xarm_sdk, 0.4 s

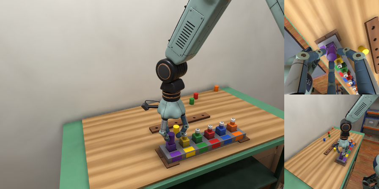R 372 147 960, 1 0 -100, 53 -85 1, 35, tips 0 -25 146, 22 13 147, -22 12 147. Base. Camera -115 401 1376, 87 -27 -42, -33 -94 -6
arm.set_servo_cartesian([371.7, 146.6, 959.6, 179.6, -0.4, 32.2])
arm.set_gripper_position(208)
arm.move_thumb(0.0, -25.2, 146.4)
arm.move_index(22.1, 12.9, 146.6)
arm.move_middle(-22.0, 12.4, 146.5)
base.move(0.0, 0.0, 0.0)

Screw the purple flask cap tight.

arm.set_servo_cartesian([371.5, 147.0, 959.5, 179.7, 0.1, 85.5])
arm.move_thumb(0.0, -26.1, 146.4)
arm.move_index(21.9, 12.8, 146.5)
arm.move_middle(-22.1, 12.5, 146.5)
base.move(0.0, 0.1, 0.0)
